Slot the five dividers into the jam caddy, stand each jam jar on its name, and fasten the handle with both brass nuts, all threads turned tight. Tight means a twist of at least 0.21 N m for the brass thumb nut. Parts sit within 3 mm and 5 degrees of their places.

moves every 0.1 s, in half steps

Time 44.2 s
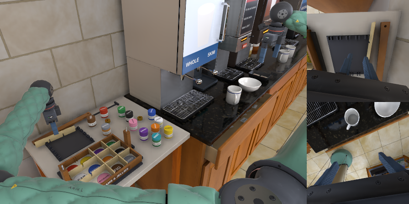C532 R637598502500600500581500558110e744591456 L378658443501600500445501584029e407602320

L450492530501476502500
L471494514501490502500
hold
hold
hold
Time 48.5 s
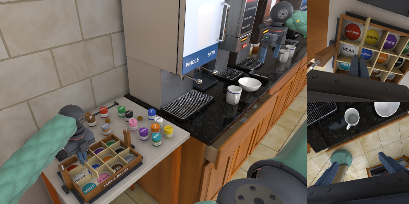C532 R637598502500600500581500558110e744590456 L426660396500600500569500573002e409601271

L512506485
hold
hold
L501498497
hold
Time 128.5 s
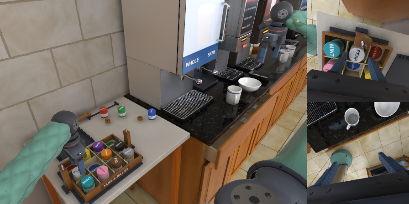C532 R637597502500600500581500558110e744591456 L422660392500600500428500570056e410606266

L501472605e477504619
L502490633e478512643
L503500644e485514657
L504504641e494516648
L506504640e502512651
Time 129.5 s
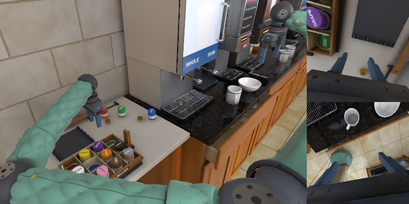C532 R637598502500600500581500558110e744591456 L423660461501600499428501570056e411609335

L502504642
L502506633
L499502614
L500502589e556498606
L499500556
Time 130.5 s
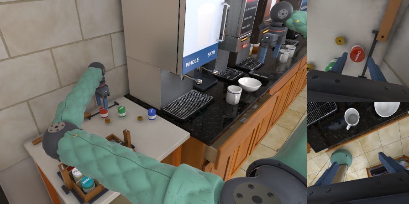C532 R637598502500600500581500558110e744591456 L423662498500600500428500570056e426609371

L503510496
L503524496
L502530495
L500526496
L500514496
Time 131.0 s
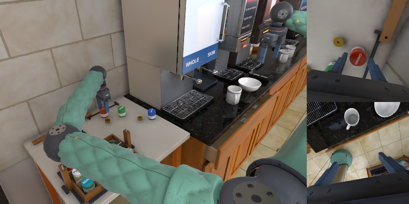C532 R637598502500600500581500558110e744591456 L424667498500600500428500570056e427611370

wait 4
L498498496
hold
hold
L500496496
hold
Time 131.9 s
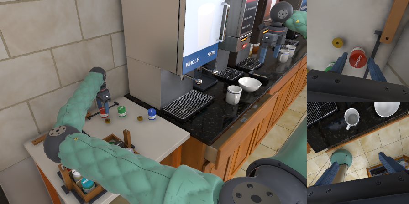C532 R637598502500600500581500558110e744591456 L424668498500600500428500570056e427612370

hold
L501496497500500500481
hold
hold
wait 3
L498498496501500502493
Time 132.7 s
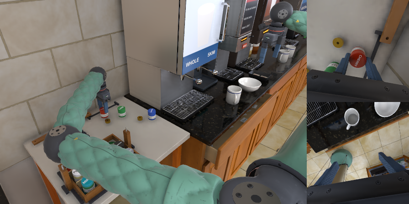C532 R637598502500600500581500558110e744591456 L424668498500600500428500570042e427612370

L498498496501500502504
hold
hold
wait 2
L500486496
L498474487
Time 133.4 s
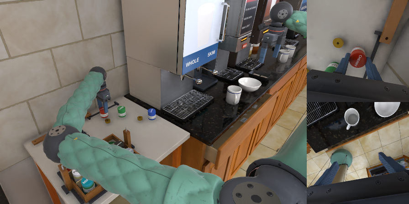C532 R637598502500600500581500558110e744591456 L424667498499600500428500570042e426612370

L494460461
L491456428e470484448
L484460396501500497500e456486417
L483466377
L479472365
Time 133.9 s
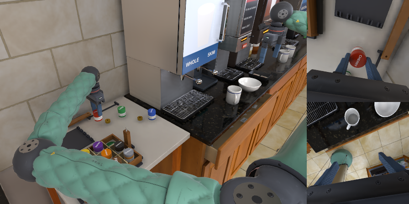C532 R637597502500600500581500558110e744591456 L421658475500600501428499570042e416608350

L482474366
L480474362
L482476366e473490388
L481476364
L480474367
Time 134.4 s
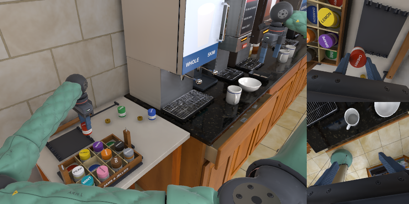C532 R637598502500600500581500558110e744591456 L416652441500600501428499570042e407606317

L479474365
L480474362
L480480362e502486378
L481490373
L485508394
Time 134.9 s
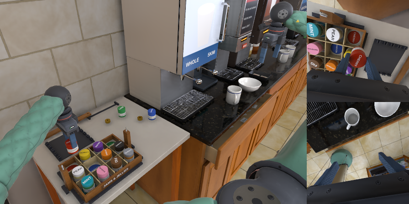C532 R637598502500600500581500558110e744591456 L411648408500600501428499570042e407603284

L490526422
L493536454
L497530481
L500516496
hold
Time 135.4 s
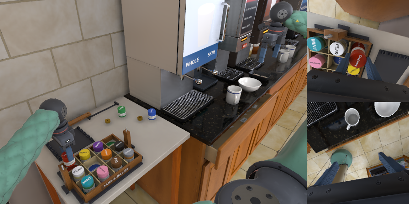C532 R636598502500600500581500558110e744591457 L409656400500600500428500570042e409605273

L501496497
hold
L501500497
L501514497
L501528497
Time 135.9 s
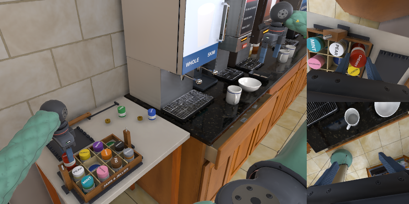C532 R637598502500600500581500558110e744591457 L410658400500600500428500570042e409605273

L501538497
L499540498
L501532497
L501518497
L501506497
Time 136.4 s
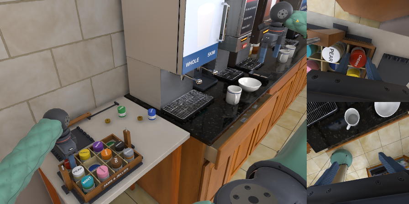C532 R637598502500600500581500558110e744591457 L410666400500600500428500570042e409608273

hold
hold
hold
L501498497500500500514
hold
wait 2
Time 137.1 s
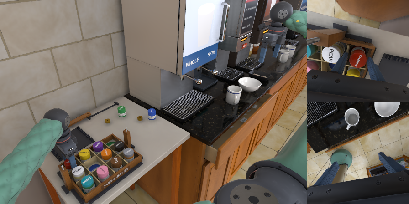C532 R637598502500600500581500558110e744591457 L410666400500600500428500570056e409608273

hold
L499498498
L499492498
L501480497
L504466509e496490522
L512454528e492488542
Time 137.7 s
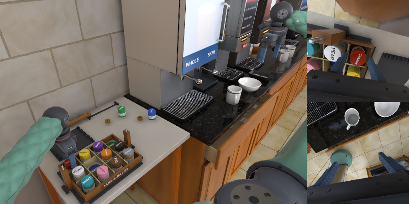C532 R637598502500600500581500558110e744591457 L410663401500600500428500570056e409607274

L526454561e488492573
L540472594
L549490619
L553500632
L551504629
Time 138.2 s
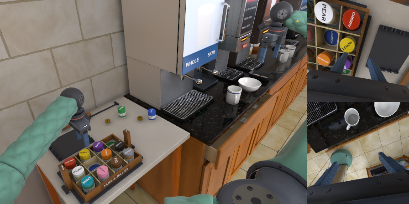C532 R637598502500600500581500558110e744591457 L419657426500600500428500570056e406607300

L552504626e510508640
L554504630
L553504628
L552506626
L550506627e541510640
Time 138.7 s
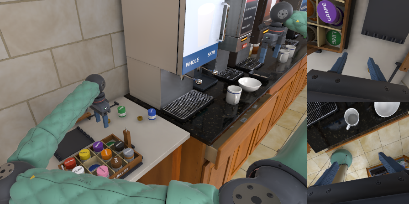C532 R637598502500600500581500558110e744591456 L433659459500600499428501570056e411610334

L551506629e549504643
L551504629e557502641
L548504617e560502629
L541504605
L531502580
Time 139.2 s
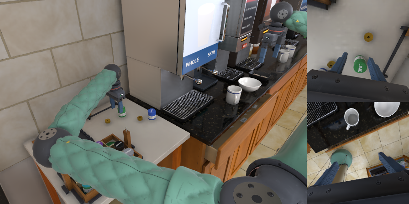C532 R637598502500600500581500558110e744591456 L446661491500600499428501570056e424609366

L520500553
L508498525
hold
hold
hold
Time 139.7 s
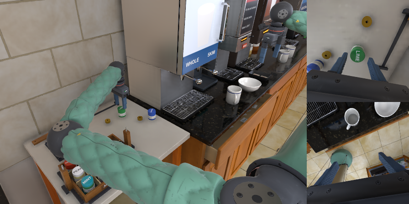C532 R637598502500600500581500558110e744591456 L449661499500600500428500570056e428610373

hold
L503512496
L503524496
L501530497
L499526498
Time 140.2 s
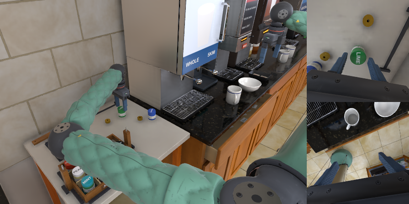C532 R637598502500600500581500558110e744591456 L449666499500600500428500570056e429612373

L500516496
hold
hold
hold
L499496498500500500481
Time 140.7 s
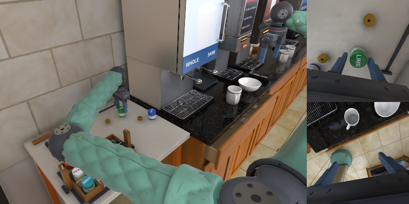C532 R637598502500600500581500558110e744591456 L449668499500600500428500570056e429613373

hold
hold
hold
hold
hold
L500498496500500500493
L500498496500500500504
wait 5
L500488496
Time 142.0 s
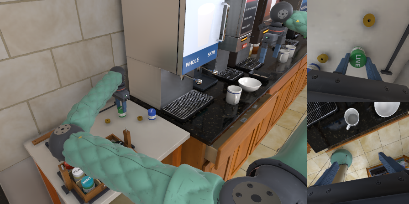C532 R637598502500600500581500558110e744591456 L449668499500600500428500570042e429613373

L499480489
L498472465
L496472435e473488460
L492468399
L488464374
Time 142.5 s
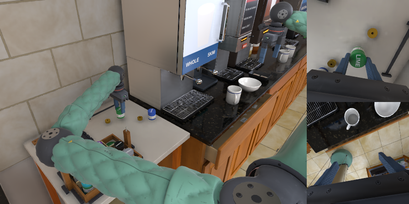C532 R637598502500600500581500558110e744591457 L448663487500600500428500570042e422610362

L488464360
L489466358
L491466357e461490387
L490468360e466486383
L491476370
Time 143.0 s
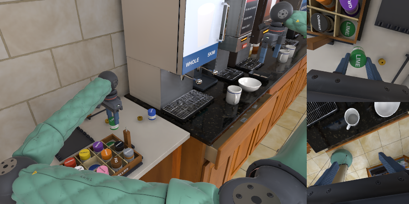C532 R637598502500600500581500558110e744591456 L446654452500600501428499570042e410608331

L492490390
L495506428
L497516459
L499512485500500500500
L499502494
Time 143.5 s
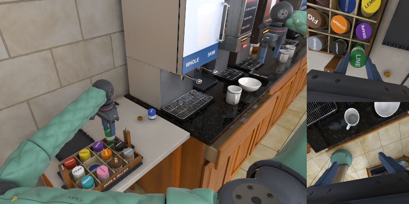C532 R637598502500600500581500558110e744591456 L444656436500600500428500570042e407609315

hold
hold
L498512496
L498530496
L498542496
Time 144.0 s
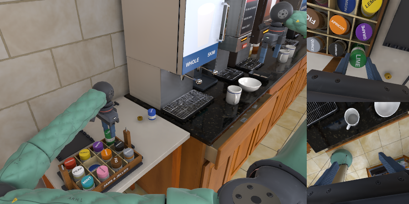C532 R637598502500600500581500558110e744591456 L444659436500600500428500570042e407610315

L499540498
L501530497
L501516497
L500506496
hold
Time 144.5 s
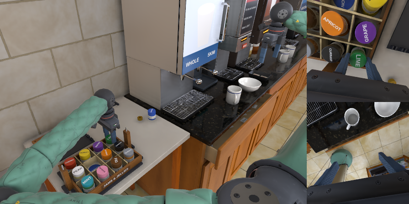C532 R637598502500600500581500558110e744591456 L444666436500600500428500570042e408613314

hold
L499498498
hold
hold
L499498498500500500514
Le501496511
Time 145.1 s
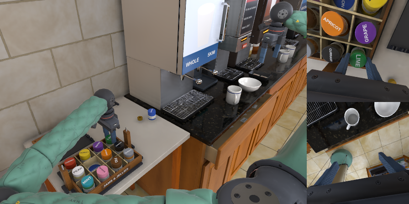C532 R637598502500600500581500558110e744591456 L444666436500600500428500570042e408613315

hold
hold
L500494496
L500482496
L507472505
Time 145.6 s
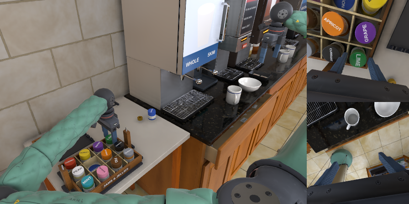C532 R637598502500600500581500558110e744591456 L444665436500600500428500570056e407612314

L521466523
L543470550
L565482575
L580494592e527506621
L586500600e535506628
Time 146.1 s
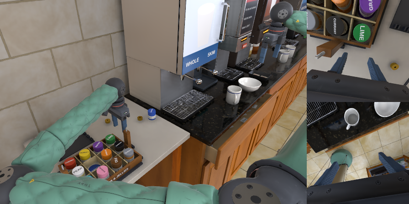C532 R637598502500600500581500558110e744591456 L457660451500600500428500570056e411611333

L589502601e542508629
L588502599e550506631
L587502597
L585500598
L580500592
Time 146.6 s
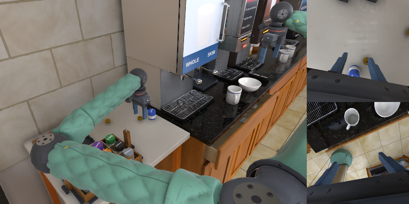C532 R637598502500600500581500558110e744591457 L479661477500600499428500570056e423612364

L568500578e559504596
L552500559e547498572
L533498535e537504551
L518498518e525510532
Le513504518
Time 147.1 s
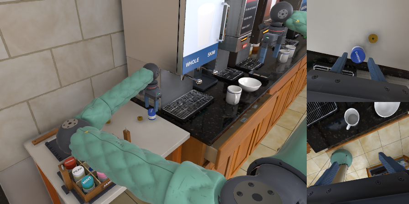C532 R637597502500600500581500558110e744590457 L491661492500600500428500570056e433612379

hold
hold
hold
L502510499
L501524497
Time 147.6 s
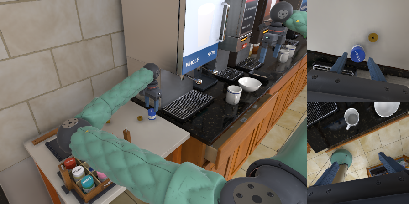C532 R637598502500600500581500558110e744591457 L492662492500600500428500570056e433612379

L501530497
L500526496
L501514497
hold
hold
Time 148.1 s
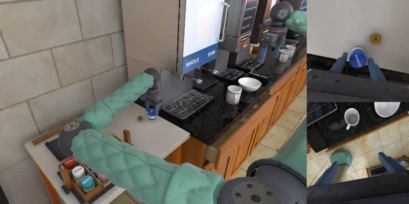C532 R637598502500600500581500558110e744591457 L492668492500600500428500570056e433616379

hold
L498496496500500500481
hold
hold
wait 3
L501498497502500499493
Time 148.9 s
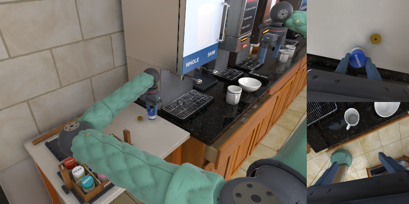C532 R637598502500600500581500558110e744591457 L492668492500600500428500570042e433616379

L501498497502500499504
hold
L501498497500500500500
hold
hold
hold
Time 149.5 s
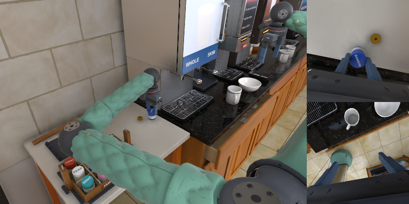C532 R637598502500600500581500558110e744591457 L492668492500600500428500570042e433616379

L498484496
L497466495
L485442483
L470426466
L442430442e465470453
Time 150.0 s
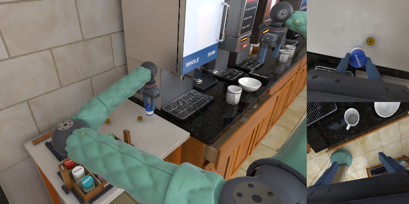C532 R637598502500600500581500558110e744591457 L488657488500600500428500570042e430611376

L422452420e453478428
L405470404e444488407
L406484402e450496404
L407486399
L411486395
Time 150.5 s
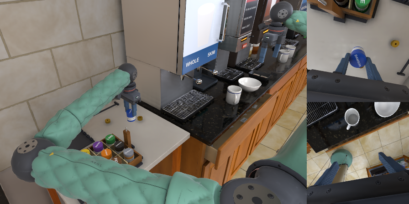C532 R637598502500600500581500558110e744591457 L464651463500600501428500570042e416607350

L419488388
L422486385e468494386
L427486382e473488384
L433486379
L442488375
